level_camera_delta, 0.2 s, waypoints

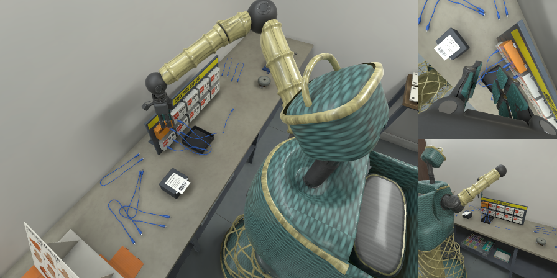R -240 769 681, -4 100 1, -9 -1 100, 34. Base. Camera 1912, -3 81 59, 100 4 0

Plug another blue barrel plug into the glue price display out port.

R481530452499469501500 B500500500
